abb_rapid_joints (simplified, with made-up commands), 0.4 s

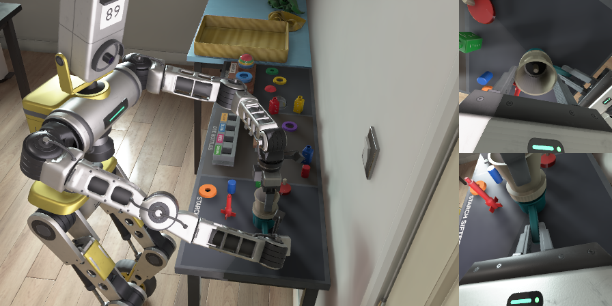R joints 67 -4 -44 11 -89 86 -105, 550 10 29, -24 75 -62, 95 31 0, 15. L joints 77 21 -76 75 -104 96 77, 521 92 103, 1 0 -100, 42 -91 0, 71. Torso joints 369. Base. Camera 706 -866 1022, -24 75 -62, 94 34 5
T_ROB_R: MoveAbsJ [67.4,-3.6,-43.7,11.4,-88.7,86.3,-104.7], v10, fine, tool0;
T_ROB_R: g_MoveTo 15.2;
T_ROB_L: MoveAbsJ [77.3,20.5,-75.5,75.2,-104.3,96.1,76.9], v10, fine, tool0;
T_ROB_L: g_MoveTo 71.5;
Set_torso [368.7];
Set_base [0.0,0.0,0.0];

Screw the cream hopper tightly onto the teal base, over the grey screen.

T_ROB_R: MoveAbsJ [68.1,-4.4,-43.6,9.2,-88.7,86.3,-105.8], v30, fine, tool0;
T_ROB_R: g_MoveTo 0.0;
T_ROB_L: MoveAbsJ [78.6,21.7,-78.4,75.6,-101.7,93.8,28.2], v30, fine, tool0;
T_ROB_L: g_MoveTo 61.5;
Set_base [-0.2,0.0,0.0];
